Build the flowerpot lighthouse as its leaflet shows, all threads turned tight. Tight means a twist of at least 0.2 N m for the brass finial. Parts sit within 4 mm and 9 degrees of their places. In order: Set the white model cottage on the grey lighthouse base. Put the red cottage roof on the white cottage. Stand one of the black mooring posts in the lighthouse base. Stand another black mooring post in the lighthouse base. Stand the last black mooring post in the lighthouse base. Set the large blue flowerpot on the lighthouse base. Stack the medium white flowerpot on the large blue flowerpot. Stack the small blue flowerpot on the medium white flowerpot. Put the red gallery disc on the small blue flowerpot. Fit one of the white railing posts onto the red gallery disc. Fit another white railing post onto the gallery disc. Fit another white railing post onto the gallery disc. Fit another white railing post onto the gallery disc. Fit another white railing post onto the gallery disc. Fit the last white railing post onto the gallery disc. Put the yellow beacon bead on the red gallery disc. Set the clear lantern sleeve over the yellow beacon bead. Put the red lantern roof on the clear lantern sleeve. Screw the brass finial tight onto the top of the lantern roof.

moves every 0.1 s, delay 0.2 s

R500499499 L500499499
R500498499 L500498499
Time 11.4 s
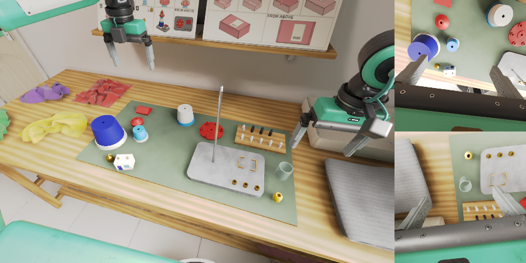C545 R576581317500600501402500519110e654538267 L451563387500600500598500480110e386522322 E512546

R500494499e500495501 L500494499e502495502
R500489499e500489501 L500488499e502489501
R500483498e500484501 L500482498e502484501
R500479498e499482501 L500478498e502482502
R500474499e499479502 L500474499e503479502
R500475499e499479502 L500475499e503478502
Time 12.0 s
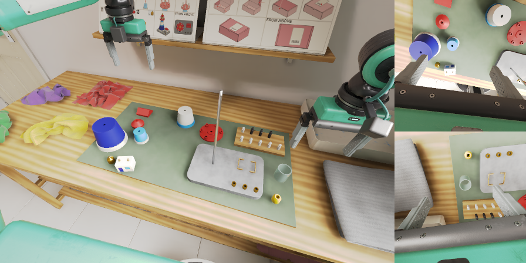C545 R576581317500600501402500519110e654538267 L451562387500600500598500480110e386521321 E512546

R500476499e499478502 L500476499e502478502
R500476499e499478501 L500476499e502478502
R500478499e499479501 L499478499e502479501
R500480499e499481501 L500480498e502481501
R500481499e499482502 L500481498e502482502
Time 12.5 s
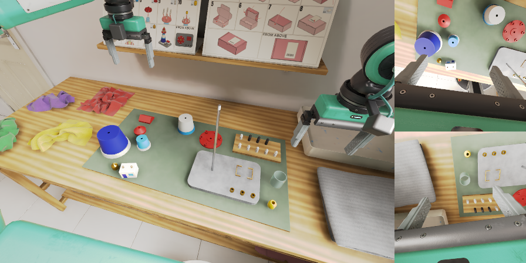C545 R576579317500600501402500519110e653537267 L451561387500600500598500480110e386520321 E512546

R500479499e499481502 L500479499e502481502
R499479499e499480502 L500479499e502480502
R499480499e499480502 L500480498e502480502
R500479499e500480501 L500479498e502480502
R500479499e500480501 L500479499e502480502
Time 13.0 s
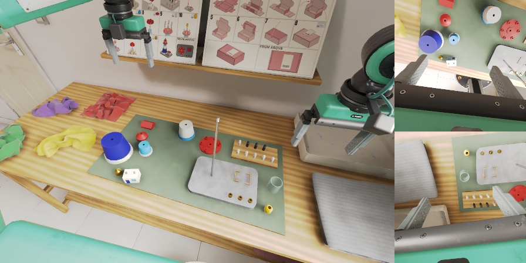C545 R576579317500600501402500519110e653538267 L451561387500600500598500480110e386521321 E512546

R500479499e500480501 L500479499e502480502
R500479499e500480501 L500479499e502479502
R500477498e500479501 L499477499e502478502
R500476498e500478501 L500475498e502477502
R500476499e499477501 L500475498e502477502
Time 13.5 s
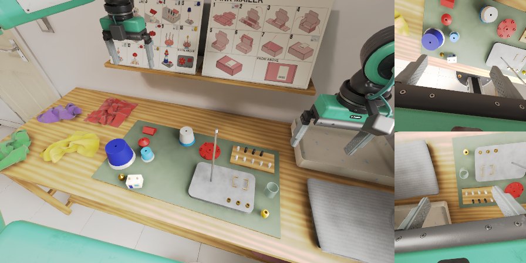C545 R576580317500600501402500519110e653537267 L451561387500600500598500480110e386520321 E512546

R500477499e499478501 L500477499e502478502
R500478499e499479501 L500479499e502479502
R500482499e500481501 L500482499e502480502
R500487499e500484501 L500486498e501484502
R500492498 L500491499e501491502
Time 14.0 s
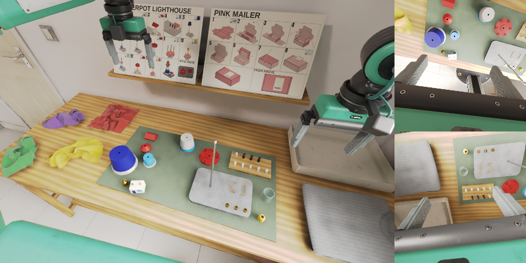C545 R576580317500600501402500519110e653538267 L451561387500600500598500480110e386521321 E512546

hold
hold
hold
L500498498
hold
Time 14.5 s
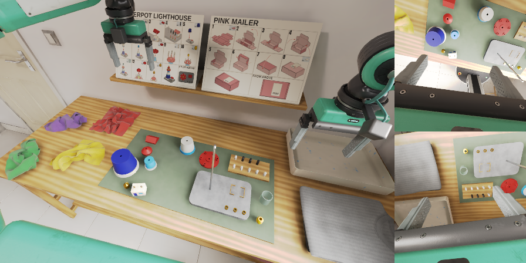C545 R576582317500600501402500519110e654539267 L452563387500600500598500480110e386522322 E512546

B500502500
B500509499
B501519497
B502531495
B502541493
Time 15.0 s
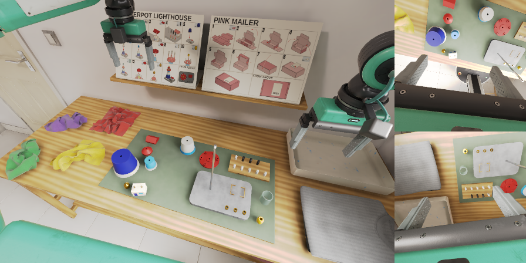C545 R576582317499600501402499519110e651539267 L451563387500600500598500480110e383522322 E512546

B502550492
B502557491
B503563490
B503567489
B503569489
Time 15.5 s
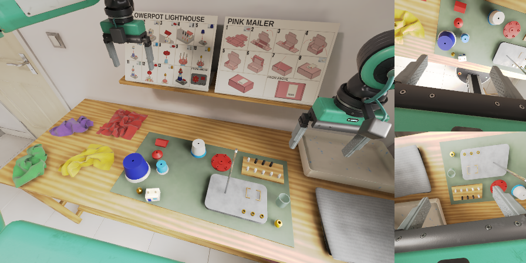C545 R576581317500600501402500519110e653538267 L451563387500600500598500480110e385522321 E512546

B503569489
B503567490
B503564490
B503558491
B503551492
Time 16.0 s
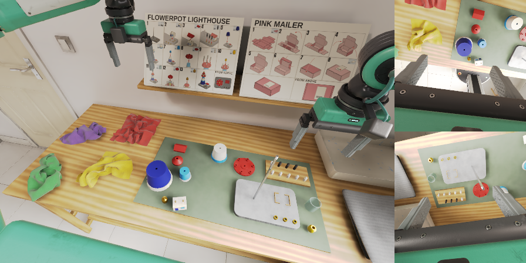C545 R576581317500600501402500519110e654538266 L452563387500600500598500480110e386522321 E512546

B502543493
L503498498 B501534494
B501524496
B500512498
hold
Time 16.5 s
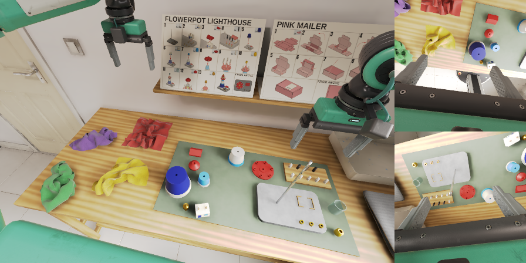C546 R577581317500600500402500519110e655538266 L452563387500600500598500480110e387522321 E512546

hold
hold
hold
hold
E497500
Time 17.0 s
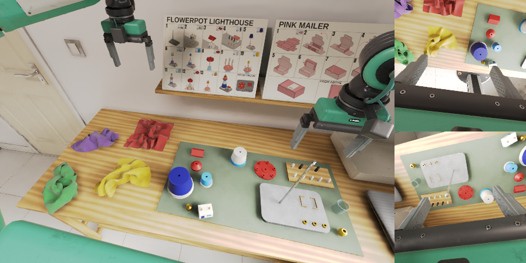C545 R576581317499600501402499519110e653539267 L452563387500600500598500480110e385522322 E512546

E479499
E449496
L502498498 E420494
E406493
E415494
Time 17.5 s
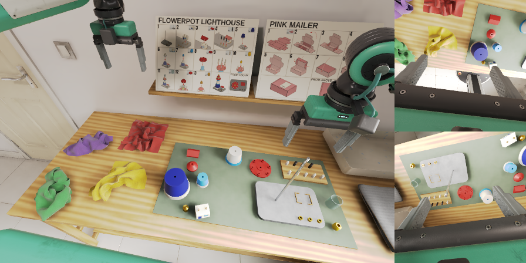C545 R570581322500600501401500512110e651539277 L440563383500600500599500487110e380522313 E508545

E443496
hold
hold
hold
hold
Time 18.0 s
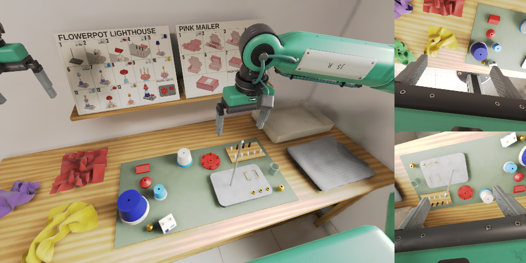C544 R531582340499600500403500474110e623539328 L389563348500600500597500525110e358522260 E486544

hold
hold
R496512493498506500460
R489525488496513499460
R476537483494522499460
R465542480493528500473
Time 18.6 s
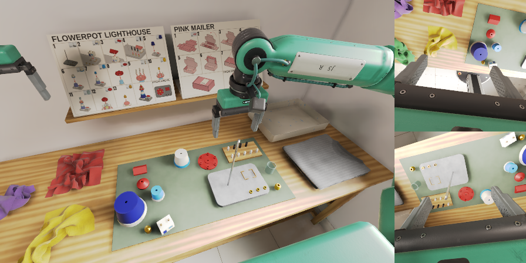C544 R529585339500600498402499479094e621540330 L387563347500600500596500526110e358522259 E485544

R458545479492531500500e466514523
R456545480492532501500
R456546481492531503500
R458548482493528504500
R462551483494526504500
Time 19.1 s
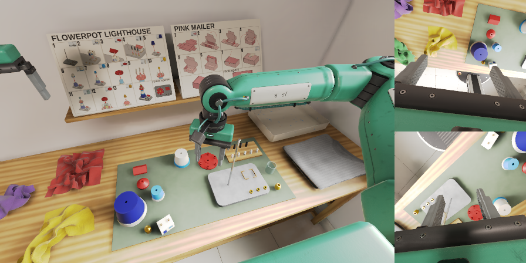C544 R507610328494599484406500535056e603549342 L387563346500600500596500526110e358522258 E485544

R464552484495523504500
R466555485496521504500e474535507
R468556486497518504500
R472557487498516504500
R475558487498513504500
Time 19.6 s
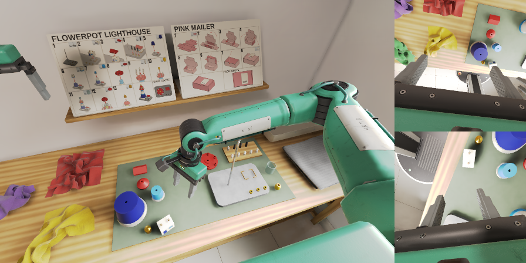C544 R489636321482596479426501567056e591564346 L387563346500600500596500526110e358523258 E485544

R477558487499511503500
R479556488499509503500e478539494
R484547490500506502500
R489535493501504502500
R495520496
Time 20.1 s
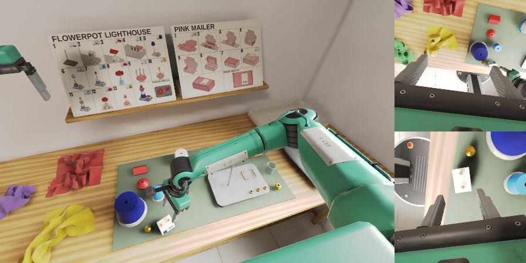C544 R477666314473594480441501581056e579585345 L387563346500600500596500526110e358522258 E485544

R499508498
hold
R501500499
hold
hold
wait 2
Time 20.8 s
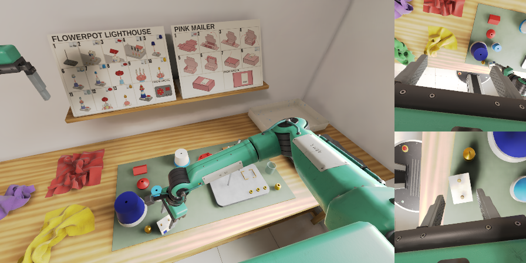C544 R474674313472594481443499582056e575593343 L387563346500600500596500526110e358522259 E485544

R502498499
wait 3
R498510498
R494520496499500500500
R492524494
R493521495
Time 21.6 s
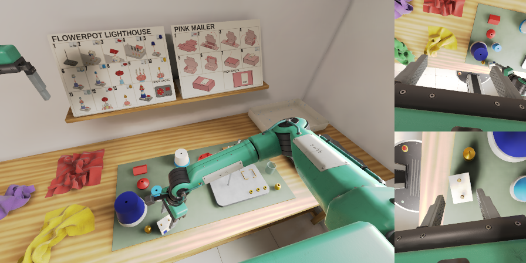C544 R474675312472594481443499583056e575593343 L387563346500600500596500526110e358522259 E485544

R497514496
R500505498
R501500499
hold
R501500499500500500460
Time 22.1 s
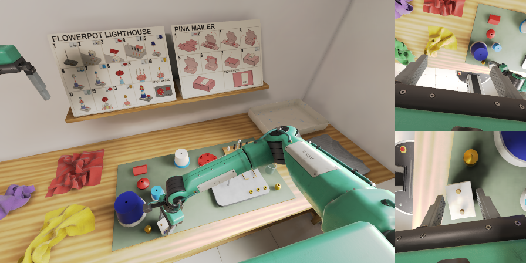C544 R471684311472594480443500582056e571599341 L387563346500600500596500526110e358522259 E485544

R501499499500500500460
R501499499500500500460
R501499499500500500490
R501499500500500500490
R501499500500500500490
hold
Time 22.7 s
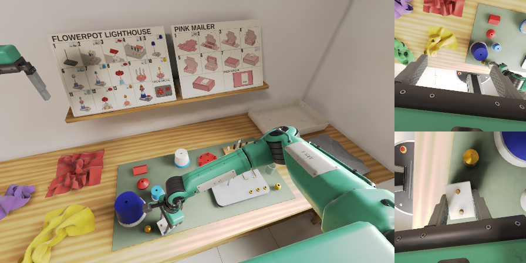C544 R471684310472594480443501582039e571599341 L387563346500600500596500526110e358522259 E485544

hold
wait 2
R502488499
R502478498
R507478496501501501500e507487505
R515485492500503500500
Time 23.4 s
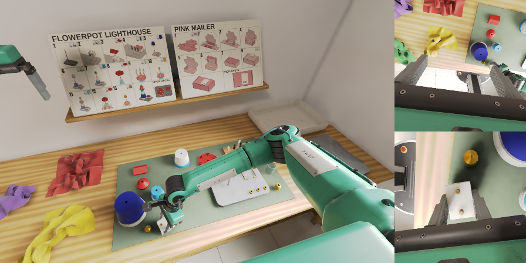C544 R471681311472594480443500583039e571599341 L387563346500600500596500526110e358522258 E485544

R531489486500507500500
R547491480500510500500
R558491478500511500500
R563492480500510500500
R564492486500508499500e564488479
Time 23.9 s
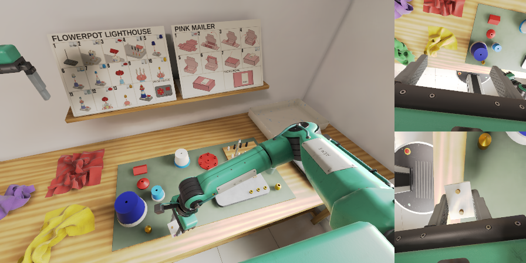C544 R486674304470594484453500588039e584595341 L387563346500600500596500526110e359522258 E485544

R565493491500506499500e564481475
R565493498500505499500e565475470
R565494504499504500500e565470464
R564494513499503500500e560464461
R562495521500503500500e552463459
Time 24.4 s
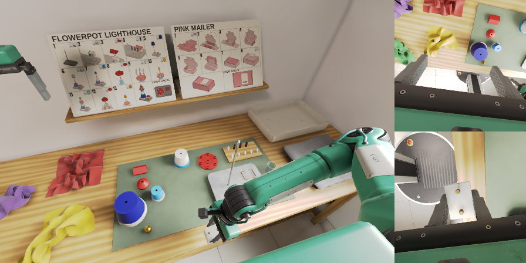C544 R520670300469594488465500594039e618588328 L387563347500600500596500526110e358522259 E485544

R557496531
R551497538500502499500
R544497547500502499500
R538498553
R531500557500501500500
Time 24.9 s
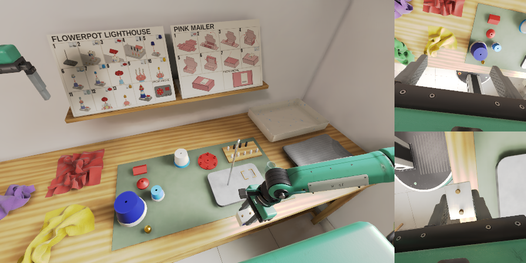C543 R549668316468594490469500595039e644571308 L387563347500600500596500526110e358522259 E485544

R525501560
R519502561e489499517
R514503560501501500500e484500523
R509504553
R505504546
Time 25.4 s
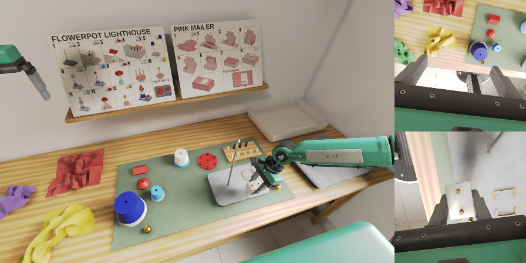C544 R563669347468594490470500596039e645567306 L387563347500600500596500526110e358523259 E485544

R502505536
R500506527
R500509516
R499510509
R500508503
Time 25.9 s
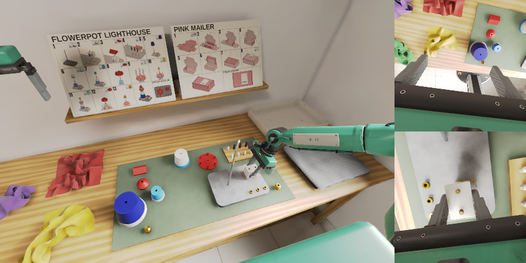C544 R565673368468594490471500596039e637570317 L387564346500600500596500526110e358523258 E485544

R500504500
hold
hold
hold
hold
hold
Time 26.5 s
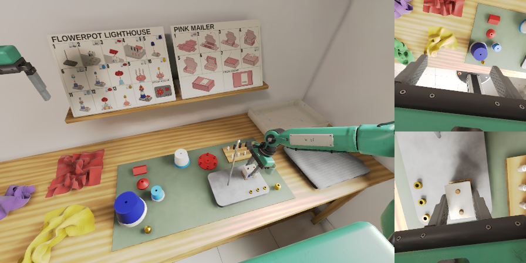C544 R565676369468594490471500596039e635572318 L387564347500600500596500526110e358523258 E485544

R499499498
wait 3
R500499499498500496500
R500501500493500491500
R499501501492500490500
R499502501496500494500 L499500499
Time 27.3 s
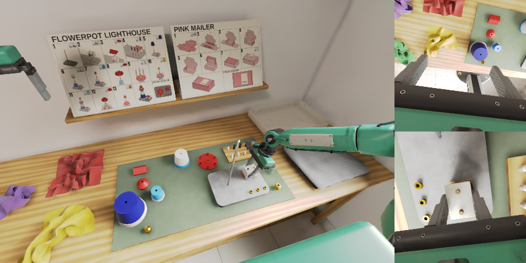C544 R565676369471595488471503596039e633572321 L387563347500600500596500526110e358523259 E485544

R500502499
R500501499
R498500499501500501500
R498500500501500502500
R499500499503500504500
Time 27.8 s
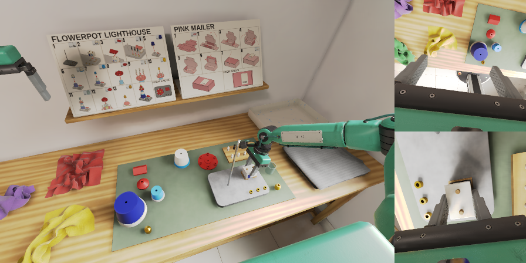C544 R564678370478596483472511595039e630572323 L387563346500600500596500526110e358523258 E485544

R500501499505500506500
R501501498506500507500
R501502498505500506500
R501502498502499503500
hold
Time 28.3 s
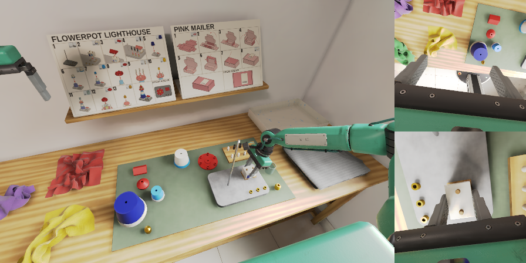C544 R564679369471595489471503596039e633573320 L387564346500600500596500526110e358523258 E485544

hold
hold
hold
R500500498501500500512
hold
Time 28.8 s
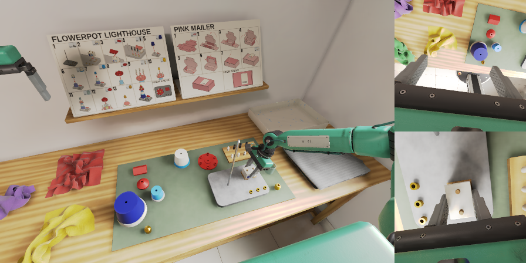C544 R564679369468594490470500596039e634574319 L387564346500600500596500526110e358523258 E485544

R500500499500500500500
hold
hold
hold
R500499499
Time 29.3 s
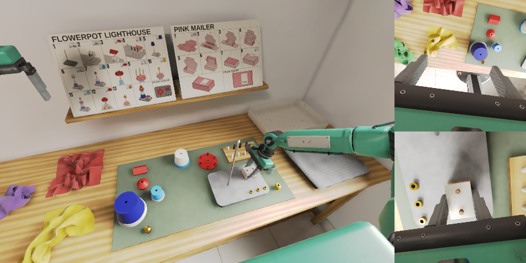C544 R564679369468594490470500596041e634574319 L387564346500600500596500526110e358523259 E485544

hold
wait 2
R504485500
R508472502e507486496
R508469503
R502474503500501500500
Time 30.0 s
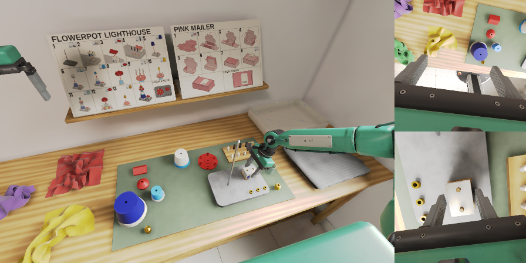C544 R565676369468594490470500596051e635573318 L387564346500600500596500526110e358523258 E485544

R486476507500503500500
R470476511500504500500
R454476513500506500500
R445476514500508500529
R441477513500510500500
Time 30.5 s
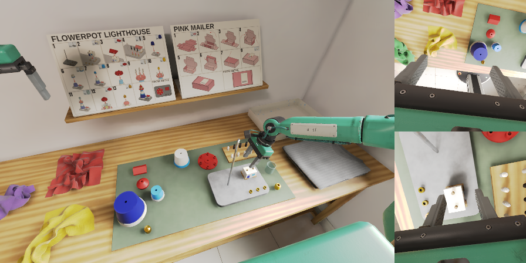C544 R556661374468594492476500597051e633566321 L387563347500600500596500526110e358522259 E485544

R440480510500511500500e465494530
R439483508500513500500e463493529
R438486507500514500500e460495528
R438490505500515500500e456499527
R437492504501517500500e453497526
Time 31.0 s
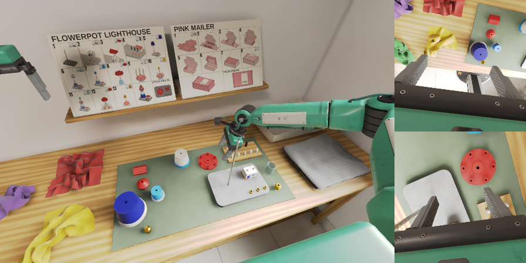C544 R528652379467594498495500600080e620564332 L387563346500600500596500526110e358523258 E485544

R436495502501519500500
R437497500500520500500
R438500499500521501500
R438503498501523501500
R438506496501524500500e438506512
